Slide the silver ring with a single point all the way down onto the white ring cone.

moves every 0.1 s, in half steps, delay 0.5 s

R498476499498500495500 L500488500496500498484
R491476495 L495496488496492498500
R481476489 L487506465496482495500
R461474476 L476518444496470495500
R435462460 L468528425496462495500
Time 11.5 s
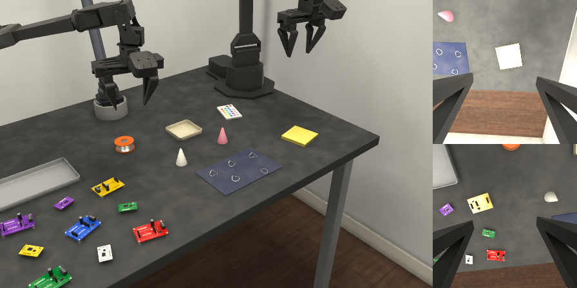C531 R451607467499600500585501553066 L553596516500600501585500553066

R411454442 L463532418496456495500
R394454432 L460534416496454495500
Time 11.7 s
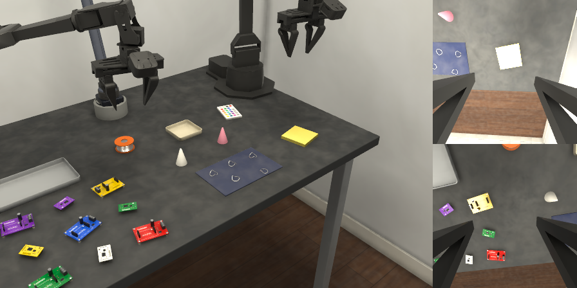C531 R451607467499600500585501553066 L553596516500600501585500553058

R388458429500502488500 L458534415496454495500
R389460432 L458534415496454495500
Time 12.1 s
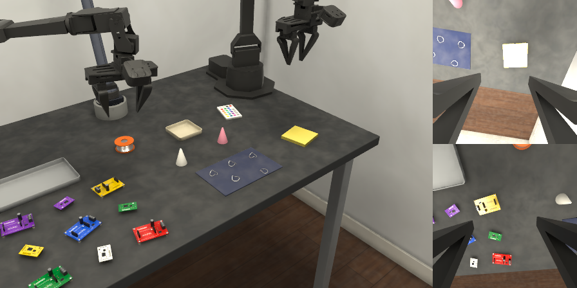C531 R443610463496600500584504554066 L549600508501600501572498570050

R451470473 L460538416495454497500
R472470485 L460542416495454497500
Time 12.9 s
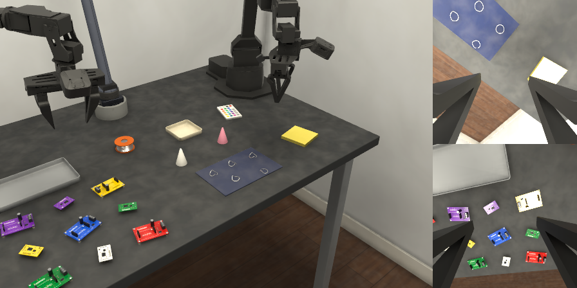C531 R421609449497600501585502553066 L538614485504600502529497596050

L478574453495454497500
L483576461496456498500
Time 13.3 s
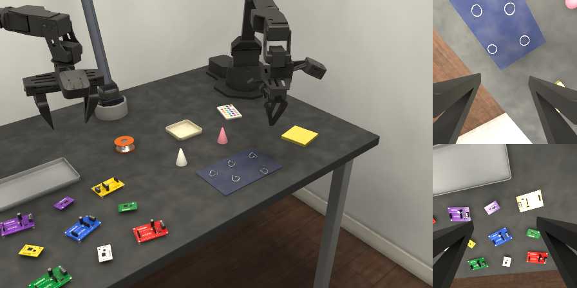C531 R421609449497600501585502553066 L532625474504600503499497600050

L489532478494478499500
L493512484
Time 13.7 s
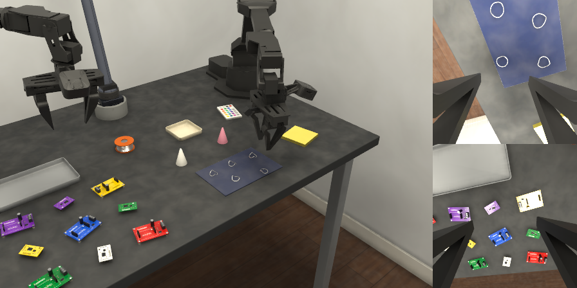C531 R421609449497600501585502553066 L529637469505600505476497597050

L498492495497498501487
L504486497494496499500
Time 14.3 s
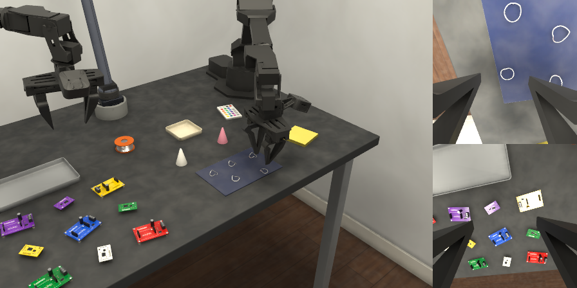C531 R421609449497600501585502553066 L528643467505600504465498593050

L507538504
L504532502
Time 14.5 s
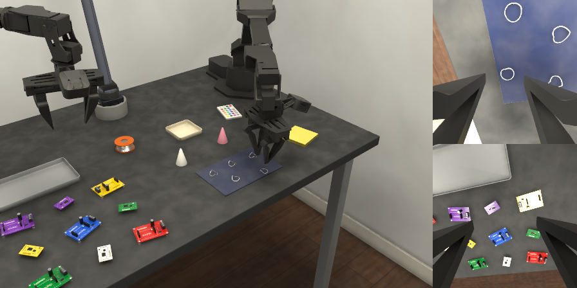C531 R421609449497600501585502553066 L528644467505600504464498593037

L503524499
L501516498
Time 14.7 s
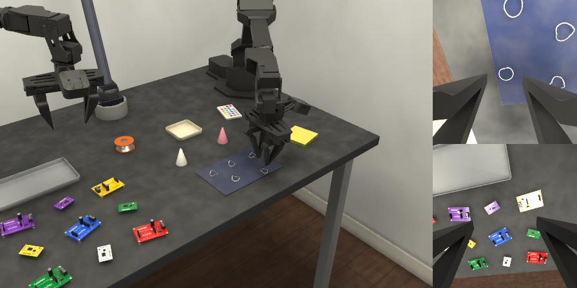C531 R421609449497600501585502553066 L529646468505600504462498593037

L501512498
hold
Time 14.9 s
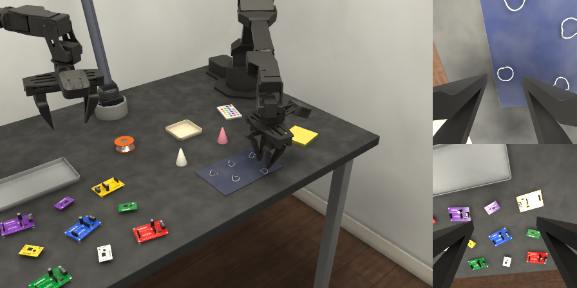C531 R421609449497600501585502553066 L530650468504600505461497592037

L501504498499498502480
hold
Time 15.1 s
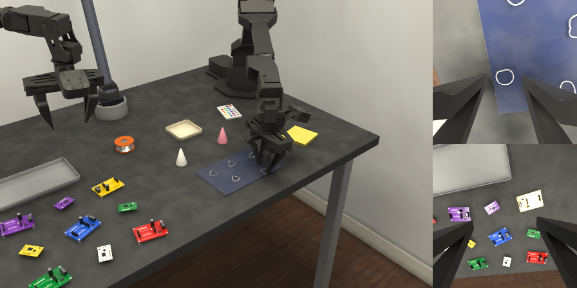C531 R421609449497600501585502553066 L530652468504600505461497592037

hold
hold
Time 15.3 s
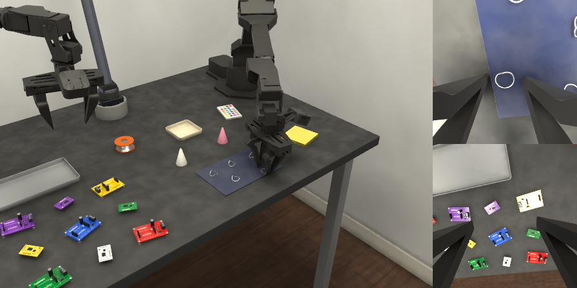C531 R421609449497600501585502553066 L530654468504600505461497592037

hold
L504502497498500499495
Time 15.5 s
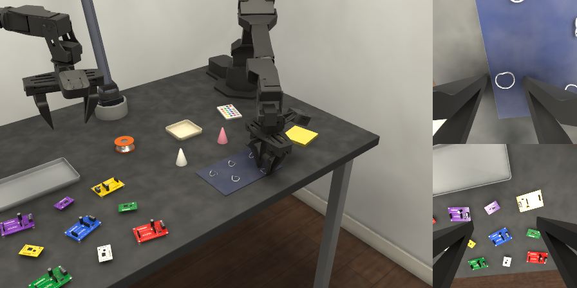C531 R421609449497600501585502553066 L530654468504600505461497592038

hold
hold
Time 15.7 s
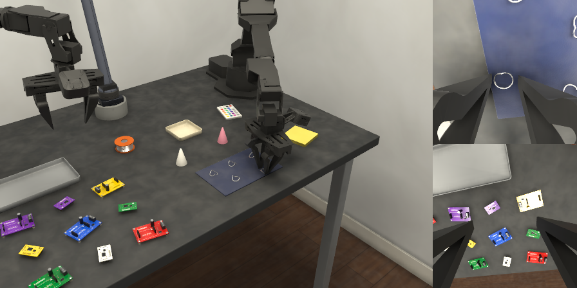C531 R421609449497600501585502553066 L530654469504600506461496592020

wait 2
L499456493494498499500
L492410489491498500500
L479364493489498499500
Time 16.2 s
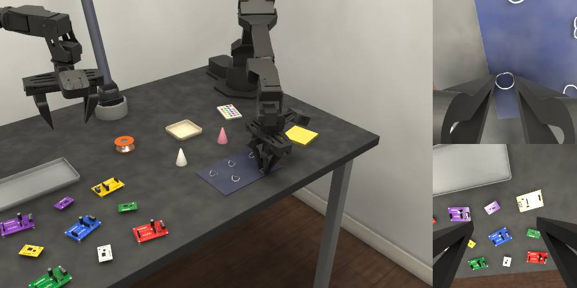C531 R421609449497600501585502553066 L530654468504600505461496592020

L458328493
L427332501
L397362509
L375398515
L365424517
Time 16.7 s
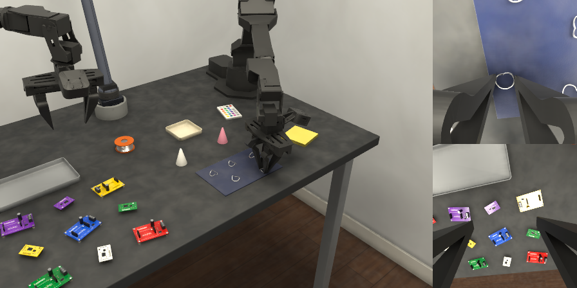C531 R421609449497600501585502553066 L530653469504600507460495592020

L361450517489502499500
L361472519492502498500
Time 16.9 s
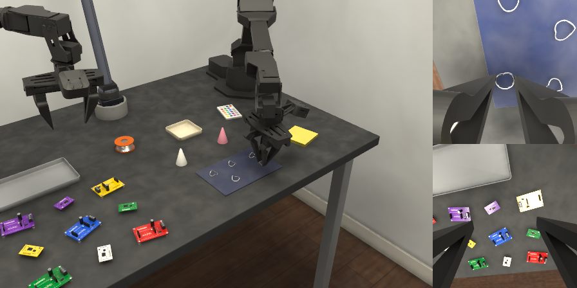C531 R421609449497600501585502553066 L528646469504600507460495591020

L367484522494502499500
L376492521496504500500
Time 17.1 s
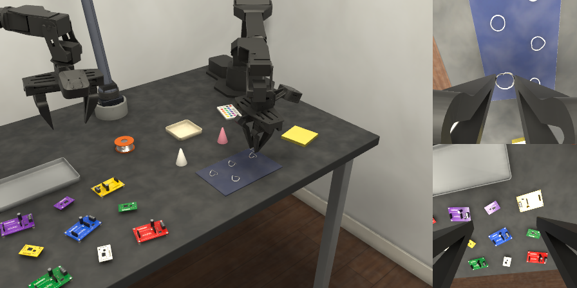C531 R421609449497600501585502553066 L519637471505600506459496591020

L391500515
L408510509496502500500
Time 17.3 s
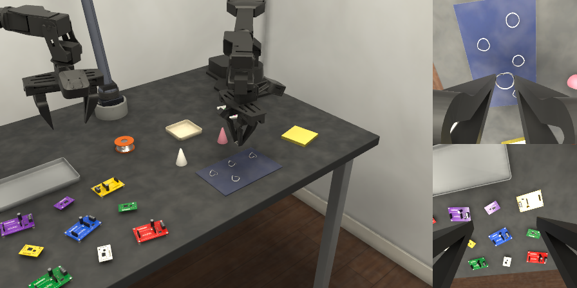C531 R421609449497600501585502553066 L512635472505600506459497591020

L432518508
L454520504497500501500
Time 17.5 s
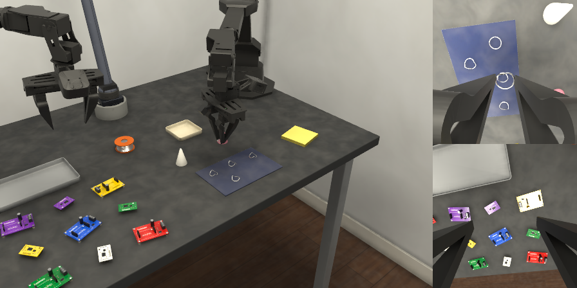C531 R421609449497600501585502553066 L501635473506600505459498591020

L474514502
hold
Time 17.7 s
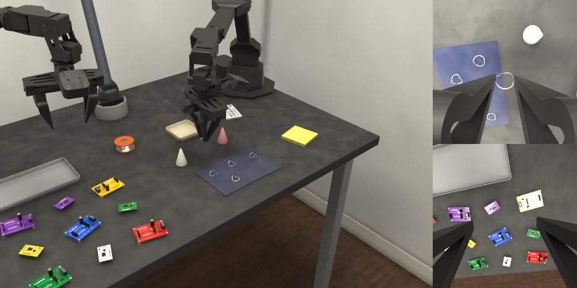C531 R421609449497600501585502553066 L491635475506600505459498591020

hold
hold
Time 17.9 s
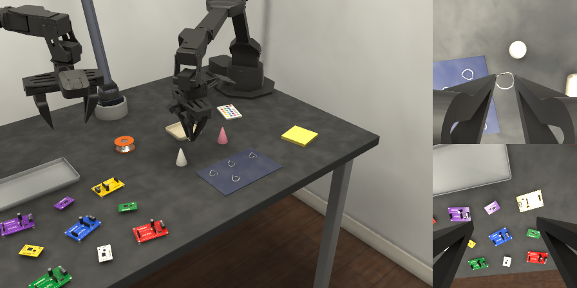C531 R421609449497600501585502553066 L484636477507600505460498592020

L496484500495502502500
L496480500492502502500
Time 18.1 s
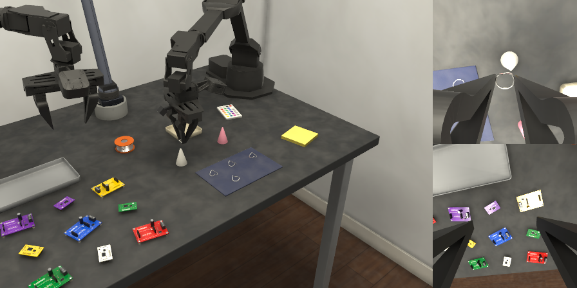C531 R421609449497600501585502553066 L480638478507600504460499592020

L497504501495502502500
L501526503497502501500
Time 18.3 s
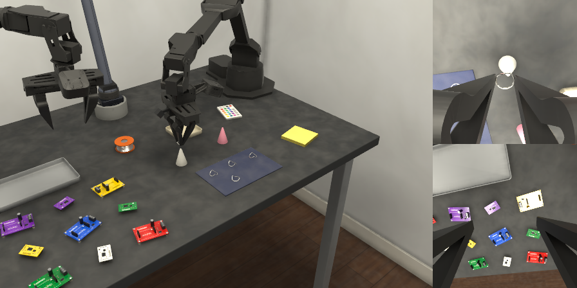C531 R421609449497600501585502553066 L479639478507600504460499592020

L502532501499502502500
L503534499
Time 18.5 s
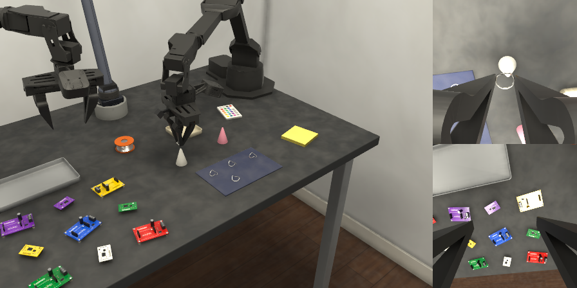C531 R421609449497600501585502553066 L479639478507600504460499592020

L503532499
L503528499
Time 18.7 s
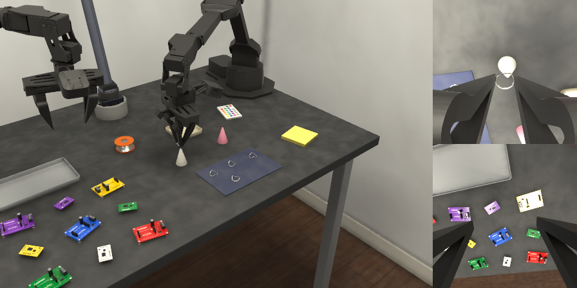C531 R421609449497600501585502553066 L479640478507600504460499592020

L503522499
L501516498
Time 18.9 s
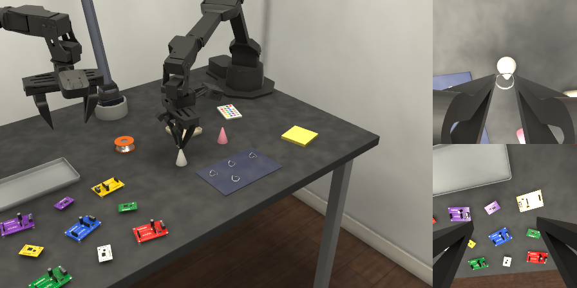C531 R421609449497600501585502553066 L479642478507600504460499592020

L501510498
hold
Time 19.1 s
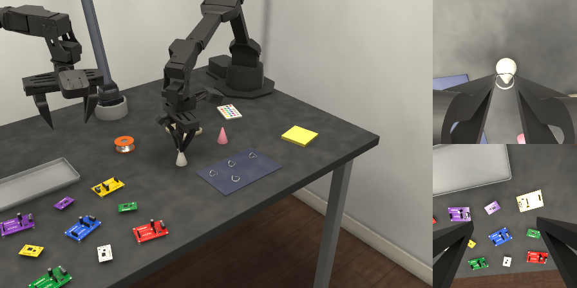C531 R421609449497600501585502553066 L479645478506600504461499592020

hold
L501502498500500500518
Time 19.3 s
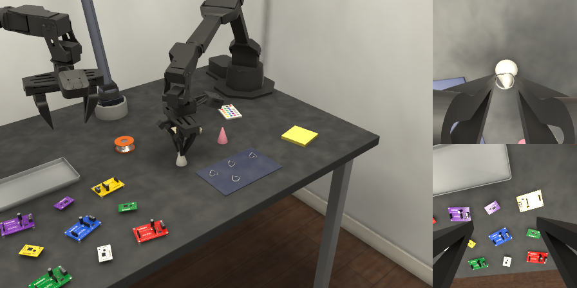C531 R421609449497600501585502553066 L479648478506600504461499592020

hold
hold
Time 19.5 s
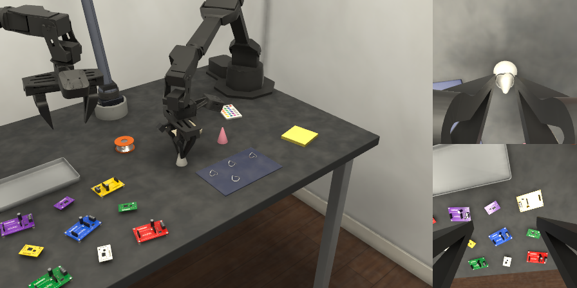C531 R421609449497600501585502553066 L479650478506600504461499592020

hold
hold
hold
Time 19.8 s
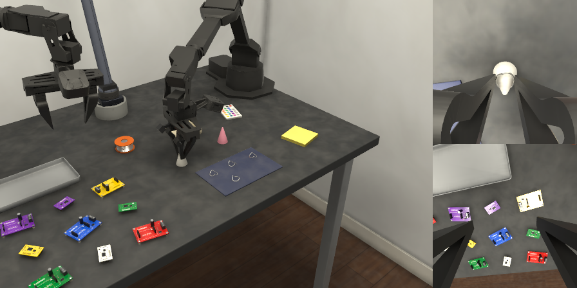C531 R421609449497600501585502553066 L479650478506600504461499592020

L499468493495500502500
L499422490492500502500
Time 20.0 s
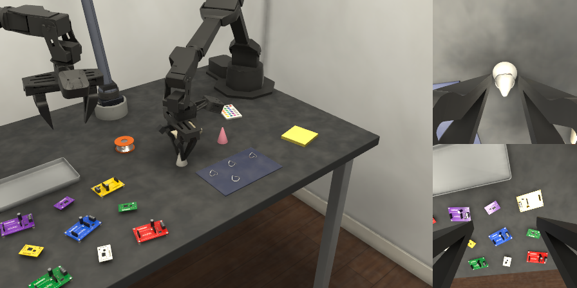C531 R421609449497600501585502553066 L479651478507600504461499592032

L497378489489500503500
L499340490
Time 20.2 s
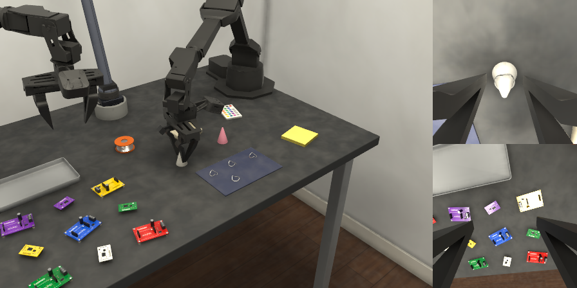C531 R421609449497600501585502553066 L479651479507600504461498592038

L501330498
L507350513486500504500
L508382518
L507412513
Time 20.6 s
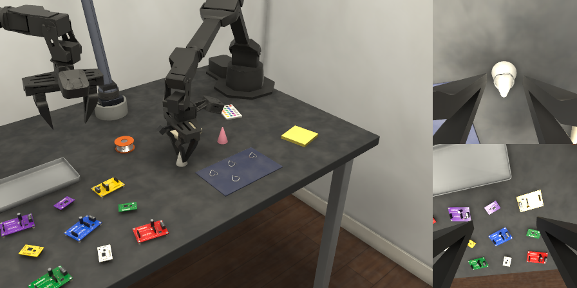C531 R421609449497600501585502553066 L479651479507600505461498592038

hold
hold
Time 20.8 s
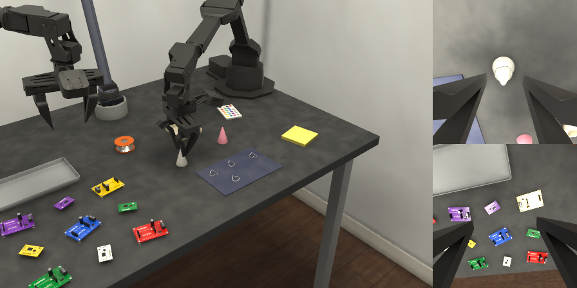C531 R421609449497600501585502553066 L479644479507600506461497592038

hold
hold
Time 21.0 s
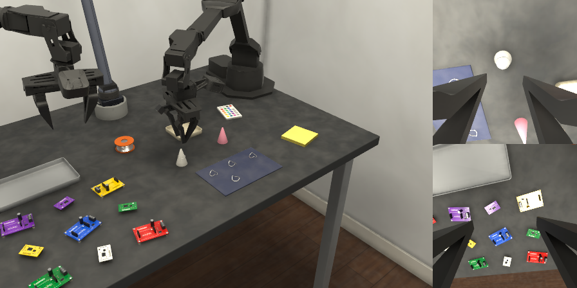C531 R421609449497600501585502553066 L480636480507600505461498592038

hold
hold
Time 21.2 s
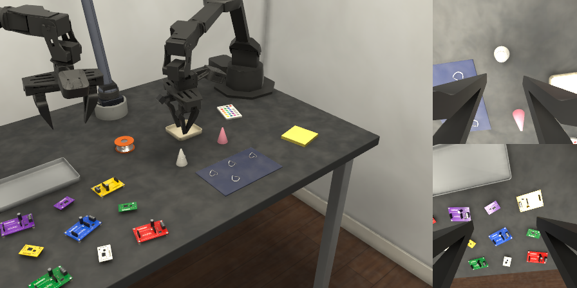C531 R421609449497600501585502553066 L480631481507600504461499592038

hold
hold
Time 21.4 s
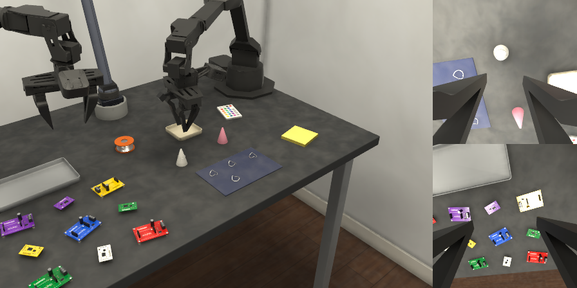C531 R421609449497600501585502553066 L481630481507600504461499592038

hold
hold
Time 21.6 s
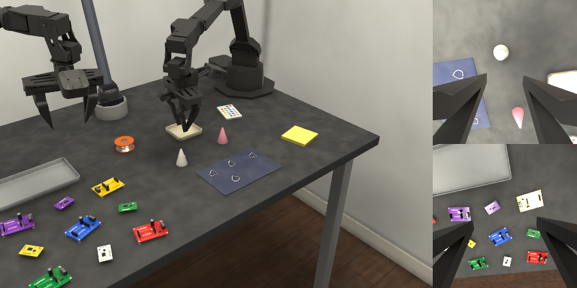C531 R421609449497600501585502553066 L481630481507600504461499592038

hold
hold
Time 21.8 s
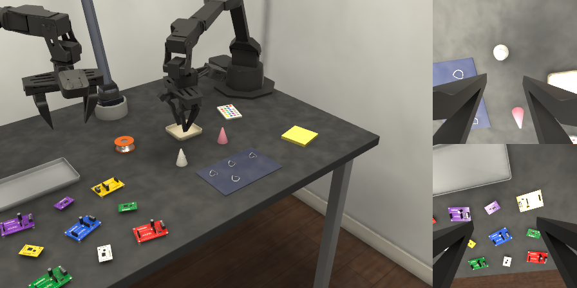C531 R421609449497600501585502553066 L481630481507600504461499592038

hold
hold
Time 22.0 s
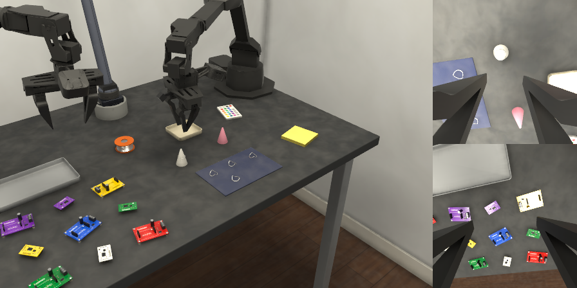C531 R421609449497600501585502553066 L481630481507600504461499592038

done
